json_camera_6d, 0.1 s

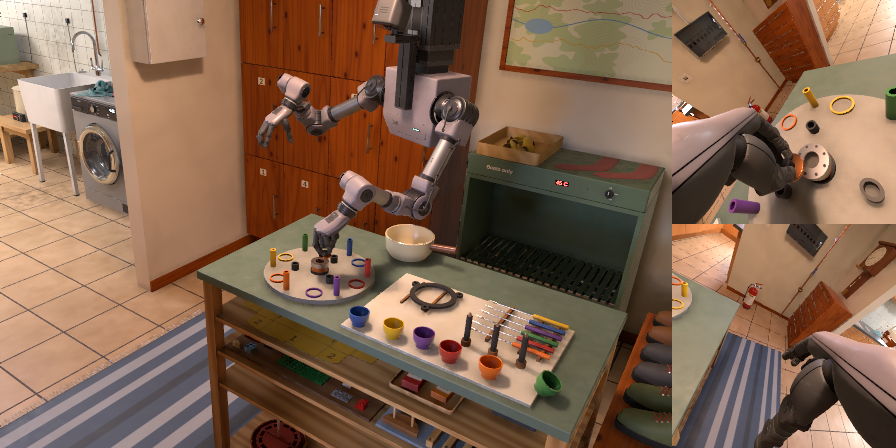R -226 -316 2256, -3 91 41, -83 21 -52, 96, tips 15 -12 123, 26 105 124, 5 106 125, -16 106 122, -40 102 103. L -33 84 1835, -3 91 41, 94 -11 32, 6, tips 15 -36 124, 21 -58 125, 5 -55 125, -12 -43 56, -28 -40 50. Base. Camera 931, 3 -91 -41
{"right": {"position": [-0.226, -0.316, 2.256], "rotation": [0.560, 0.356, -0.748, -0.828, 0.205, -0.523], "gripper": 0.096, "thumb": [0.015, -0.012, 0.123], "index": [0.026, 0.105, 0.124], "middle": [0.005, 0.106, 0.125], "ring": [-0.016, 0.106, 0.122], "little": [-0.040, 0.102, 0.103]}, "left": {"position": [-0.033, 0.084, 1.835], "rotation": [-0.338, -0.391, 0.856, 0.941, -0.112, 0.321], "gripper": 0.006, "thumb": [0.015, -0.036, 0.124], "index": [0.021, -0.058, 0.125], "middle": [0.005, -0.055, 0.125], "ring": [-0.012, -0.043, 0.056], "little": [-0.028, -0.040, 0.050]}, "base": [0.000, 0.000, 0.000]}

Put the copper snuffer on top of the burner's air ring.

{"right": {"position": [-0.226, -0.316, 2.256], "rotation": [0.561, 0.354, -0.748, -0.827, 0.205, -0.523], "gripper": 0.096, "thumb": [0.015, -0.012, 0.123], "index": [0.026, 0.105, 0.124], "middle": [0.005, 0.106, 0.125], "ring": [-0.016, 0.106, 0.122], "little": [-0.040, 0.102, 0.103]}, "left": {"position": [-0.051, 0.084, 1.856], "rotation": [-0.335, -0.392, 0.857, 0.942, -0.111, 0.317], "gripper": 0.000, "thumb": [0.016, -0.045, 0.121], "index": [0.021, -0.053, 0.123], "middle": [0.005, -0.052, 0.123], "ring": [-0.012, -0.043, 0.056], "little": [-0.028, -0.040, 0.050]}, "base": [0.000, 0.000, 0.000]}
